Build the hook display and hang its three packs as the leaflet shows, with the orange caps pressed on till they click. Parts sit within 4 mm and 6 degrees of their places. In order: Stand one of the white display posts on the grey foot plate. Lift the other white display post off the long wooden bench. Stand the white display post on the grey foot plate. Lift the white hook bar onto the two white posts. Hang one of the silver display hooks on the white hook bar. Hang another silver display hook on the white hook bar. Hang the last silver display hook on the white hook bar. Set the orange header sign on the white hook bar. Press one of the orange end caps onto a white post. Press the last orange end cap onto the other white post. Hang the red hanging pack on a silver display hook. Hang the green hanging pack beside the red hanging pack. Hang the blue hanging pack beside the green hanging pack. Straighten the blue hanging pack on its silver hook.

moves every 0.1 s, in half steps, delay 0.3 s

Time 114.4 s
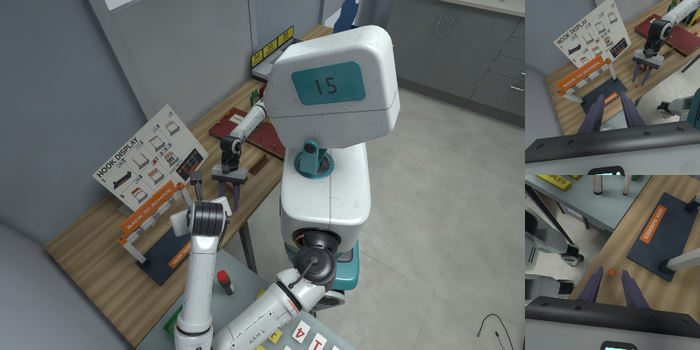C552 R453743396488586451403500523044e503684491 L444668351466579551589510544038e460663259

R497516494
R499508497
hold
hold
R500500500500500500460
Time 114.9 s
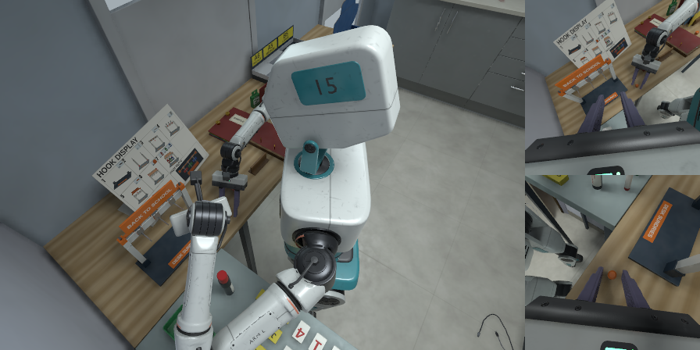C552 R453749394488586451403500522044e502686489 L444668351466579551589510544038e460663259

R500500500500500500460
R500500500500500500460
R500500500500500500460
hold
hold
hold
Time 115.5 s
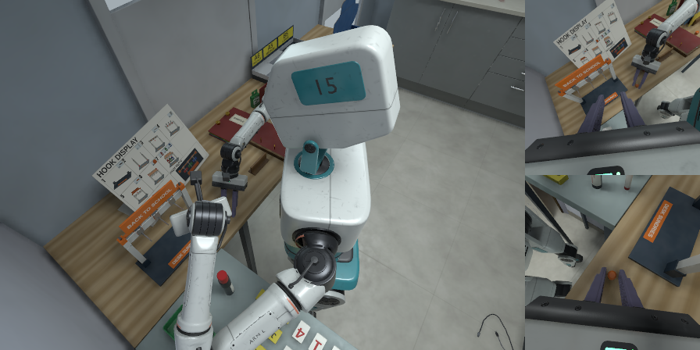C552 R453749394488586451403500523020e502686489 L444668351466579551589510544038e460663259

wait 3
R500494500
R500486500
R499472502
R496458507500502500500
R490448520500506500500
R485442533500510500500
R474438550500514500500
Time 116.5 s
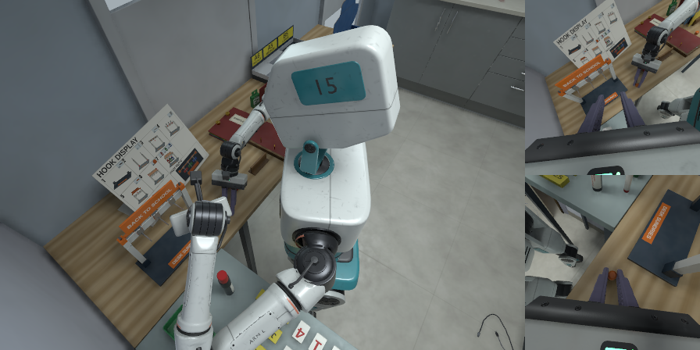C552 R453745394488586451403500523020e502684490 L444668351466579551589510544038e460663259

R468438562500518500500
R463436562500520500500
R459432553500522500500
R457424536501522498500e490466502 L500500500
R453418521501520498500e477464497
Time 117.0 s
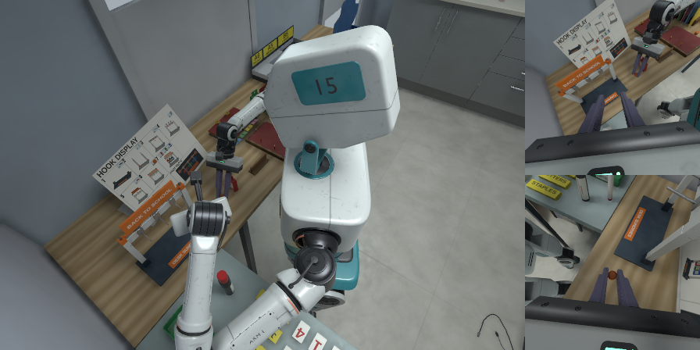C552 R446728407482586453407499536020e508675496 L444668351466579551589510544038e460663259

R452414509500520500500
R453412500500522500500
R452412493502522501500
R453416487502522501500
R456422472500522500500
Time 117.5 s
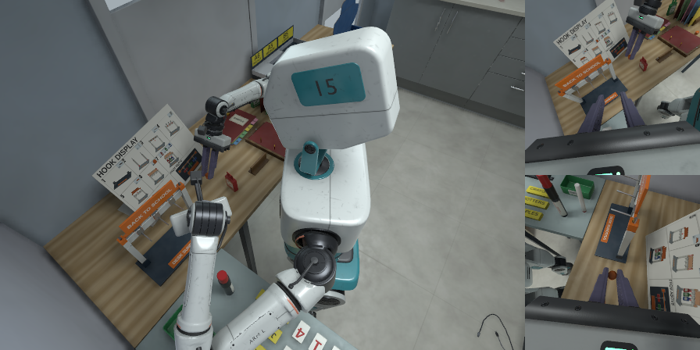C552 R434705414473586458416500554020e501666494 L444668351466579551589510544038e459663260

R460428459500522500500
R464434443499520502500
R468444436499520502500
R475462444502518501500
R481482459502512501500
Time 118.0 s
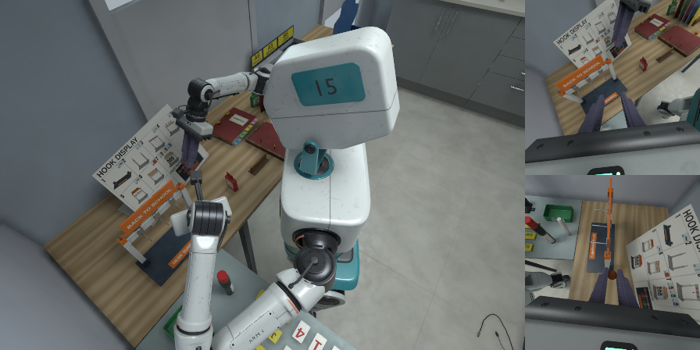C552 R421683407465587465429500570020e486655482 L444668351466579551589510544038e459663260

R489506474499506502500
R494526490
R499538497
R500542500
R500538500
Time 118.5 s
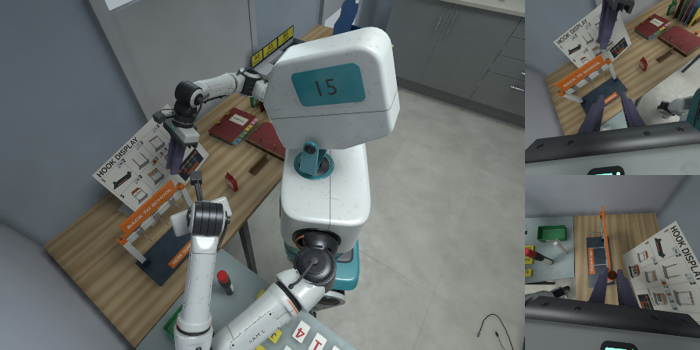C552 R416678395461587470438499578020e478651474 L444668351466579551589510544038e459663260

R500532500500502500500
R500524500
R500514500
hold
hold
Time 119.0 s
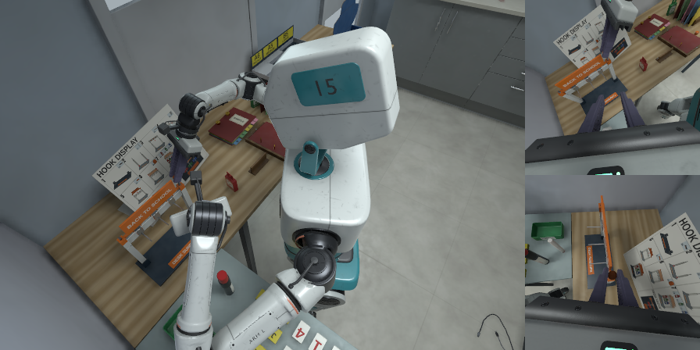C552 R416688395460587470438500579020e479656475 L444668351466579551589510544038e459663259

hold
R500502500
R500504500
R502506501499500502500
R502508501498500504500
R500508500
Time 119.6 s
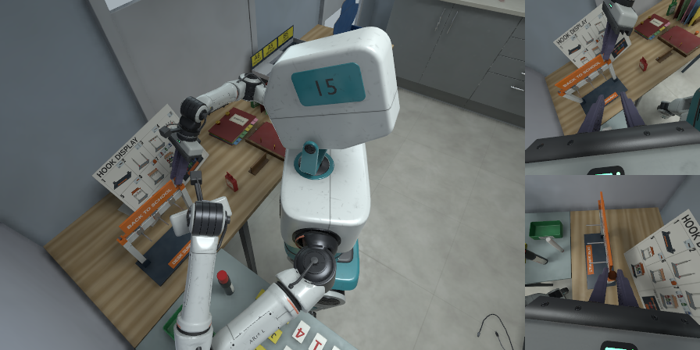C552 R416689395460587470438500579020e479657476 L444668351466579551589510544038e459663259

R499508502
R499508502
R500510500
R500510500
R500510500
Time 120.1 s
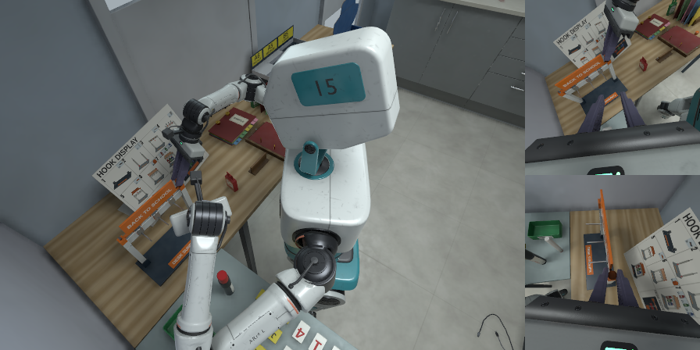C552 R416692395459586469439499579020e480658477 L444668351466579551589510544038e459663259

R500510500
R500508500
R500512500
R498516499
R500518500
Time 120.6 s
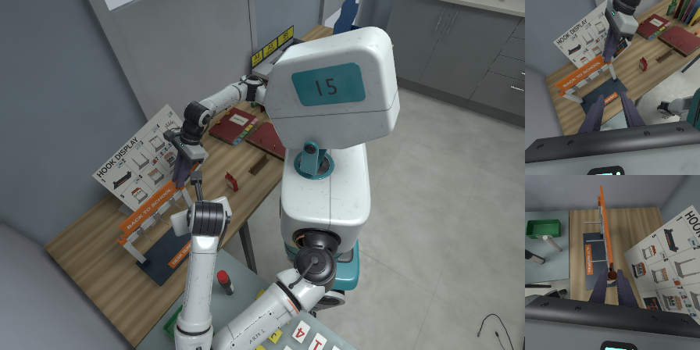C552 R416693395459585469438499579020e480659477 L444668351466579551589510544038e459663259

R500522500
R499526502
R499530502
hold
hold
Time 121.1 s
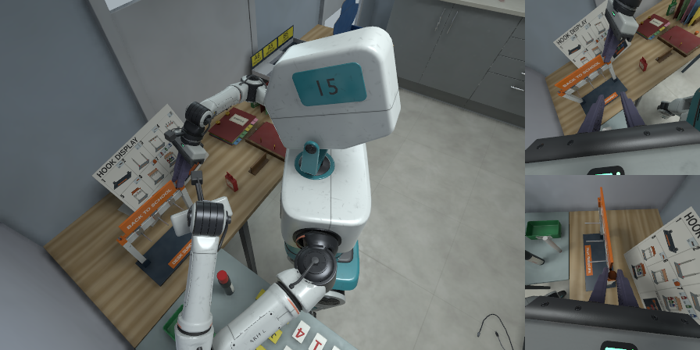C552 R416694395457585468438499579020e481660478 L445668351466579551589510544038e459663259

hold
hold
hold
hold
R502514501
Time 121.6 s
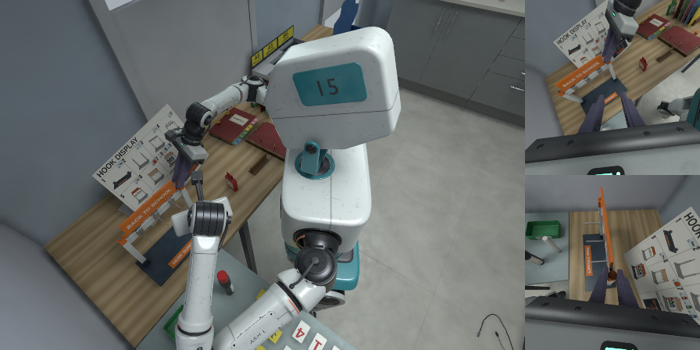C552 R416694395457584468438499579020e481660478 L445668351466579551589510544038e459663259

R502502501
R500496500
R500492500
R502490501
hold
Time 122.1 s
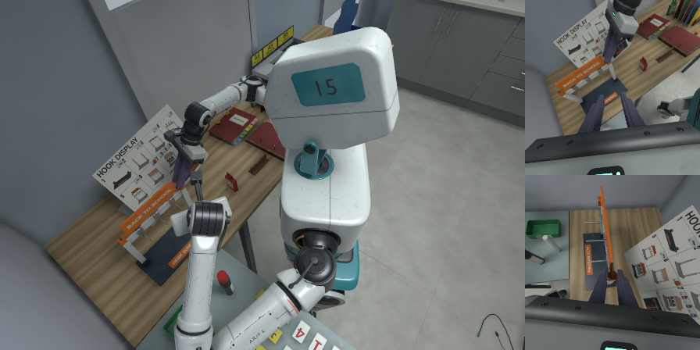C552 R416694395459586469438499579020e480660477 L444668351466579551589510544038e459663260

hold
R500498500
hold
R500502500
R500506500500500500519
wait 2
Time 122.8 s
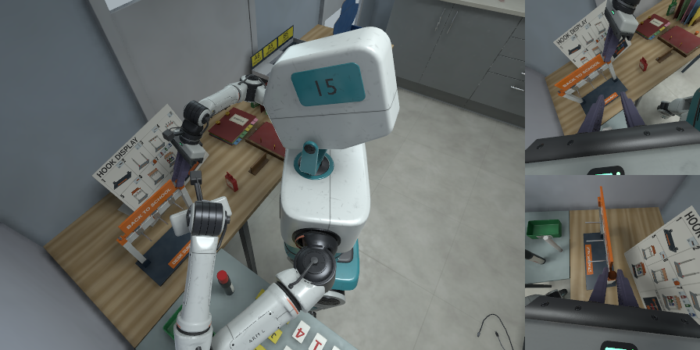C552 R416693395459586469438499579020e480659477 L444668351466579551589510544038e459663260

hold
hold
hold
hold
hold
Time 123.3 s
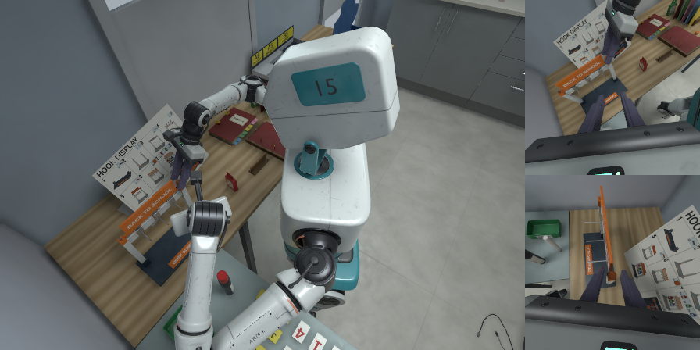C552 R416693395459586469438499579039e480659477 L444668351466579551589510544038e459663260

hold
hold
R500502500
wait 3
R502494501
R505486503
R508474506
R513464509498500499500
R519458515
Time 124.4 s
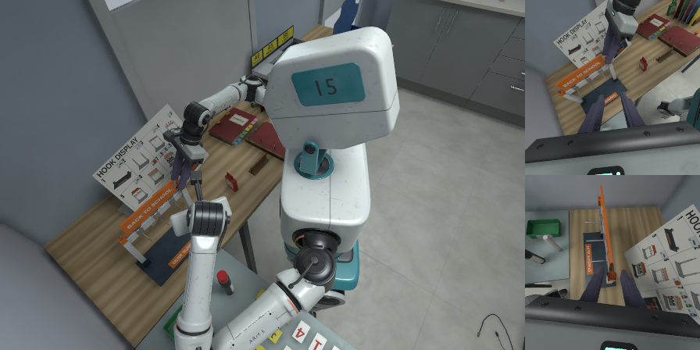C552 R416693395459586469438499579039e480659477 L444668351466579551589510544038e459663259

R525458522499500502500e519480519
R533474535e534486534
R543492547497498501505
R555510560497496501500
R562522568497496501500
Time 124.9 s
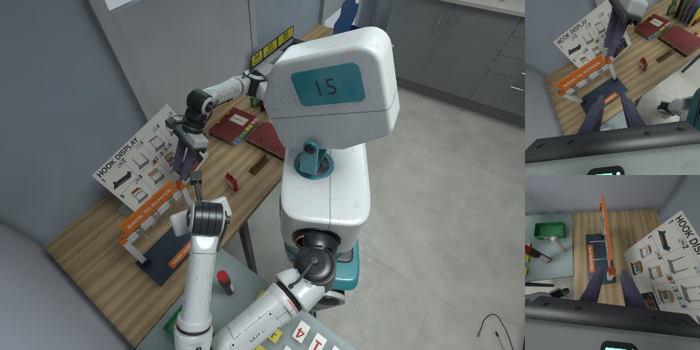C552 R421684398459585468439500579039e483655480 L444668351466579551589510544038e460663259

R564526572496498503500
R566526573498498504500
R566528573499498502500
R564528572497496501500
R564528572497496501500
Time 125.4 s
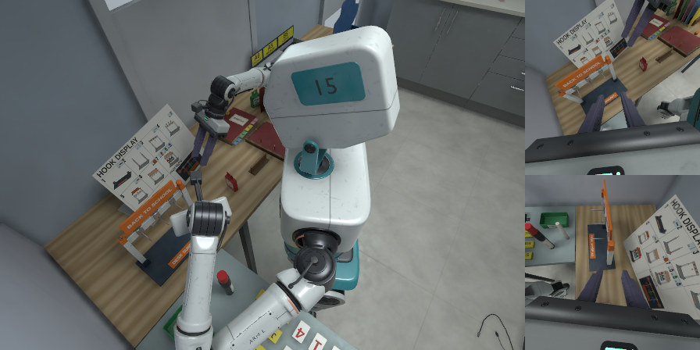C552 R438687418457583465437500578044e511660499 L444668351466579551589510544038e460663259

R565528574497498501500
R565526574497498501500
R566526573499498502500
R566526573499498502500e627478464
R565528574497496501500
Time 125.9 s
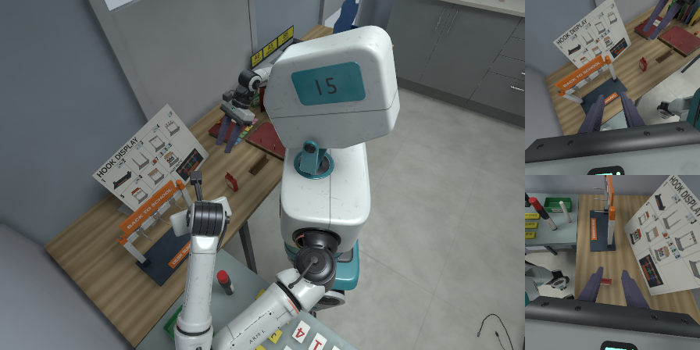C552 R456695438456581461435501576044e551658503 L444668351466579551589510544038e460663259

R565528574496496503500
R565528574
R566526573499498502500
R564526572499496502500e555508459
R563528573499496502500e545516465
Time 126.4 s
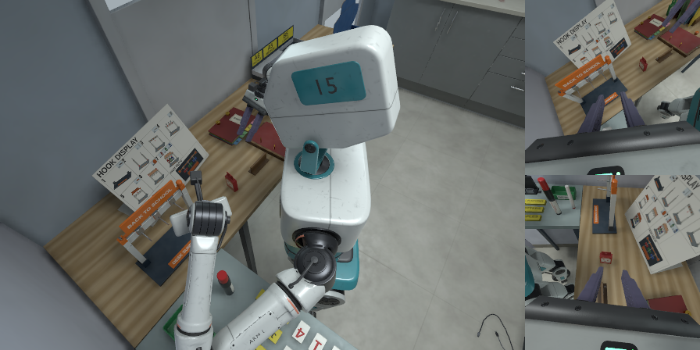C552 R472701456455578458433501574044e578653493 L444668351466579551589510544038e460663259

R565528574499496502500
R566528573499496502500
R564528572497498501500
R566528573497498501500
R566526573499496502500
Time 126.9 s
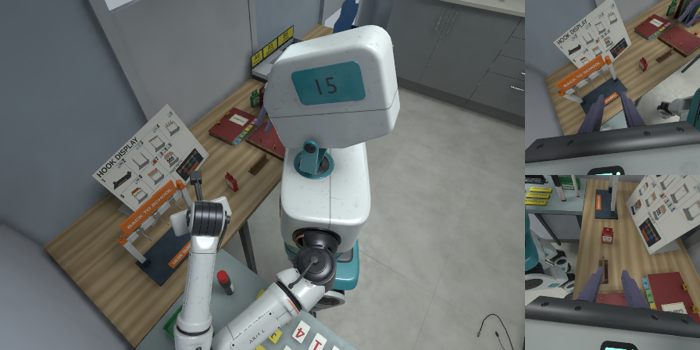C552 R492709479453576455431500572044e594656481 L444668351466579551589510544038e460663259

R563526573499498502500e499514502
R564528572499498502500e494518508
R564528572499496502500e491514513
R563528573499498502500e483512516
R562528571499498502500e477512522
